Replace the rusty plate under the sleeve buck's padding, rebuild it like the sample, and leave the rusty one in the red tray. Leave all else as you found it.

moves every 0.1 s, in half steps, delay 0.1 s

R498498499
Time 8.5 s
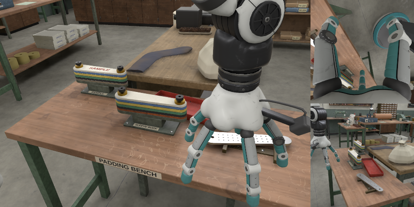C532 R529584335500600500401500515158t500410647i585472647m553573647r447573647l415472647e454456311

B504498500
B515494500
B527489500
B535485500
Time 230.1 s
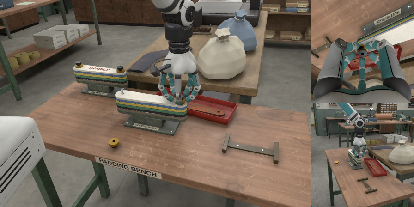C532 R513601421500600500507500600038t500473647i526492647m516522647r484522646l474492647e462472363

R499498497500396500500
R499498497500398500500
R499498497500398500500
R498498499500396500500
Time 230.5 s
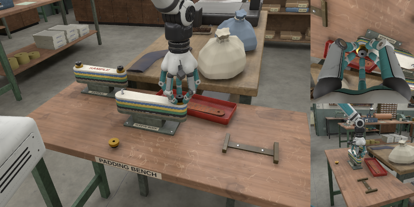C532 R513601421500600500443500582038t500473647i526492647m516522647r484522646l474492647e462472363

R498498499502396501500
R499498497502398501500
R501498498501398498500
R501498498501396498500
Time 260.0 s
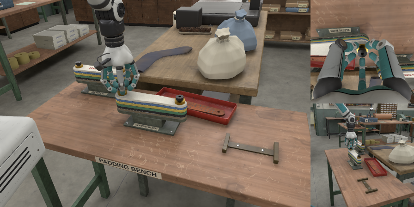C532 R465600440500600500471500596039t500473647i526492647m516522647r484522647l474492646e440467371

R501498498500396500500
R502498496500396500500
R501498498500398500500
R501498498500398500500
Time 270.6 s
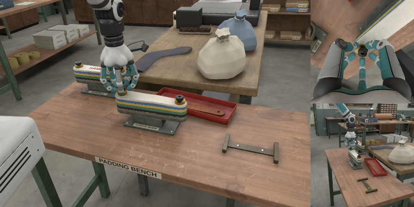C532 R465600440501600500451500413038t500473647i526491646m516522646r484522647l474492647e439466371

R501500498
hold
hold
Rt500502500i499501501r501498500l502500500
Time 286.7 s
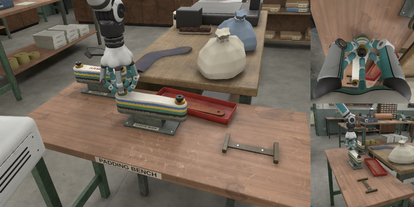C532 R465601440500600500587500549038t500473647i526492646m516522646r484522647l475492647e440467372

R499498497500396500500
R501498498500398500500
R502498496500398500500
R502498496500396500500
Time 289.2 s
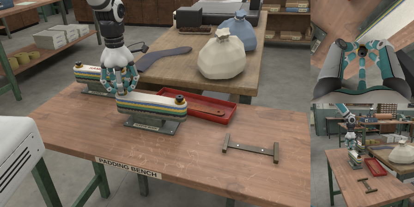C532 R465601440500600500451500413037t500474647i526492646m516522647r484522647l475492647e440467372

R501498498500510500500t500506500i490503500m497496500r504495500l505502500
R501498498500528500500t500505500i495501500m497495500r504495500l505502500
R501498498500548500500t500502499i499500499m499499499r501498499l502500499
R499500497500574500500t500514492i485505490m489485489r511485489l518505489
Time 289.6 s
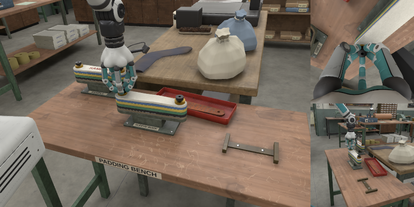C532 R465601440500600500442500418023t500481647i518494647m512516647r489516648l482494647e440467372

R499500497502594501500t500524484i471510478m481474477r519474476l530509477
R501498498502602501500t500527481i467511473m479471472r521470471l534511472
R502496496500602500500t500530478i463512468m477468468r522468467l536513469
R500496496500602500500t500530478i463511467m478466467r522467466l536514468
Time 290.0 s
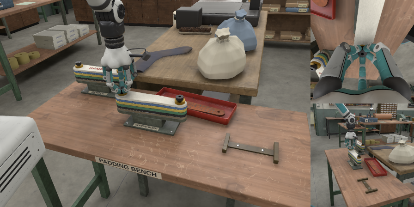C532 R465601440500600501408500460018t500483646i516495645m510515645r491514646l485494645e440467372

R499496497500604500500i463511467m479466466r523467465l536514467
R499496497500604500500t500530477l536515467
R499494497500602500500
R499494497500602500500
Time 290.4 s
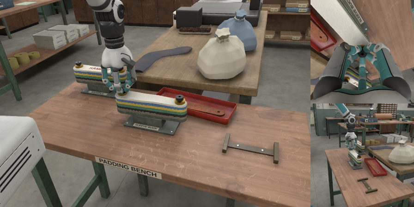C532 R465601440501600500410500544017t500484646i516496645m508515645r491513645l485494645e440467372

R499496497502604501500
R499496497502604501500i462510467m480465466l535516467
R499494497499604502500
R499494497499604502500
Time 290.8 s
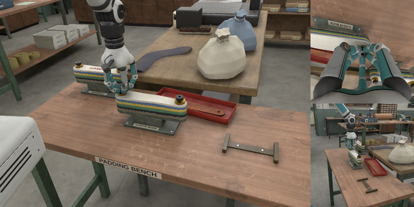C532 R465602440500600500466500594017t500484646i516496645m508515645r491514645l485494645e440467372

R499496497500604500500
R498494499501602498500
R498494499500602500500m480464466r521466466l535515468
R500496500502604501500
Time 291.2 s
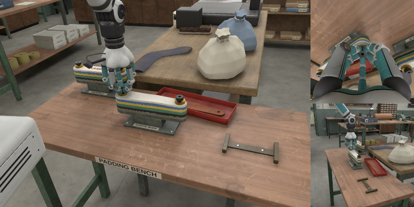C532 R465602440500600500541500591017t500484646i516495645m509515645r492514645l485495645e440467372

R500496500502604501500
R500494500500604500500
R500496500500604500500
R500496500500602500500
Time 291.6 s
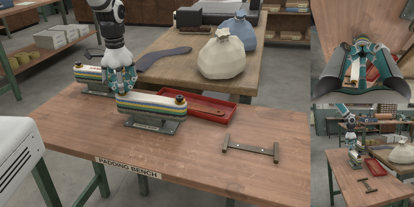C532 R465602440500600500593500536017t500484646i516495645m510514645r492514645l485495645e440467372

R500496500502602501500
R500496500502604501500i463513466m479465465r519465465l535513468
R501496498500604500500i465516467r517463465l537508468
R501494498500604500500i470522469m473473467r510460467l538497470
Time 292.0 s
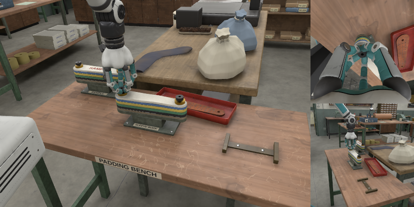C532 R465602440500600500592500461017t500484645i511488644m515508644r499517644l484504644e440467372

R503492499501602498500t501529478i473526471m469477468r504459468l537491472
R504492500501602498500t501529478i474528471m466479469r500458470l536487473
R504492500500604500500t501529478i474530471m465479469r499458470l537486472
R505492498500596500500t501529478i475532470m465480469r498457469l537485471
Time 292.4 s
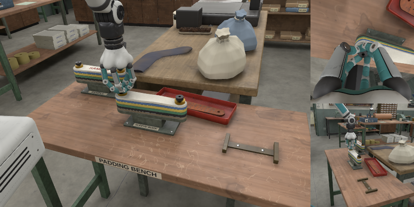C532 R465602440500600500540500408019t500485645i509486643m518505643r505517642l487506643e440467372

R503492497500578500500t502529478i475533470m464480468r497456468l538483470
R503492497498552499500t502529478i476534469r496455468l539480469
R504492495498524499500t502530478i476536469m463481468r495455468l539478469
Rt502530477r495455467l540476467
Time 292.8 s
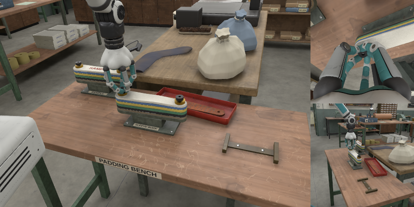C532 R465602440500600500484500401019t500485645i509486643m518505644r505517642l487506643e440467372

R504492495500502500500t503530477i476536468m462482467l540474467
Rt503530477m461482467l540473467
Rt503530477
Rt502518489i479522480m474486482r504468477l532487479
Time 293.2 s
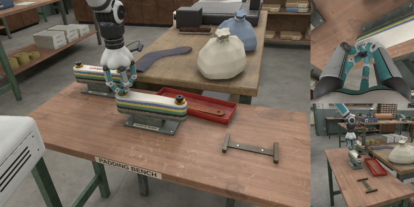C532 R465602440500600501481501402018t500485645i509487643m517506644r505517642l486505643e440467372

Rt500502499i498502499m498498499r500497499l504499499
Rt500499500i500499500m501500500r500501500l500501500
Ri501501500l500501499
R503496497498498499500t500501499i500501499m500501499r500500499l500500499
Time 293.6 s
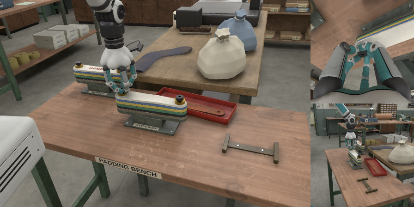C532 R465602440500600501480501402021t500482646i510485644m518507645r505518643l484505644e440467372

Rt500501499i500501499r499500499
R500494496t500498499i503500499m502504500r497503500l498498499
R500484496t500493500i509500501m502510502r489509502l491493500
R500468496t500489500i513499502m502515502r482508503l485487501
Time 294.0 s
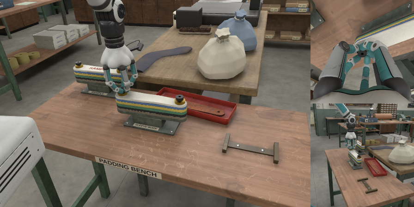C532 R465601440500600500481500402024t500480646i513485644m518508644r504519642l482505644e440467372

R500450496500498500500t500486501i517503503m502516502r482509503l485486502
R494436484500492500500t500487501i517503502m504515501r484507502l488489502
R486432463500478500500t500487501i515502501m505513501r487508502l490493502
R478436442500464500500t500488500i514499500m506512500r489508501l490495501
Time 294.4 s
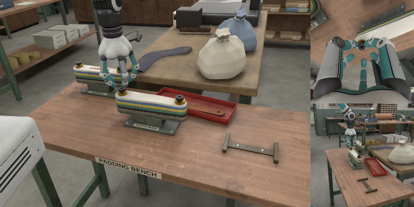C532 R465591439500600500484500401050t500466647i529487646m521525646r484529646l467491646e438462366

R473442428500456500500
R472448426500454500500t500496500l495498500
R475456434499458502500t500499500m501502500
R482468448499466502500
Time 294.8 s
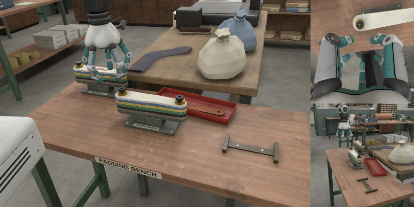C532 R459579425501600501514501401074t500454647i542486646m526536646r474536647l458486647e432451351

R489480466498478499500
R494488480498488499500
hold
hold
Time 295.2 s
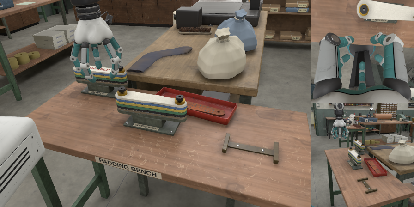C532 R456574417501600500532500405075t500454647i543486646m526537646r474537647l457486647e429447343

R501498498
hold
hold
hold
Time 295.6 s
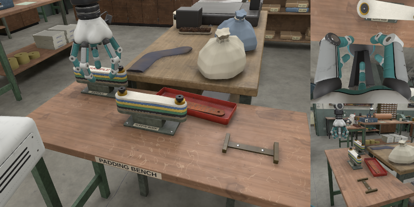C532 R456574417501600500532500405075t500454647i543486646m526537646r474537647l457486647e429446343

hold
hold
hold
hold
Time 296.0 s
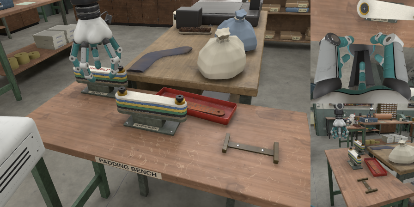C532 R456574417501600500532500405075t500454647i543486646m526537646r474537647l457486647e429447343

hold
hold
hold
hold
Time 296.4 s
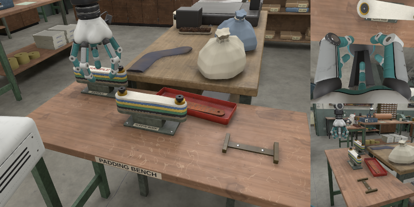C532 R456574417501600500532500405075t500454647i543486646m526537646r474537647l457486647e429447343

done
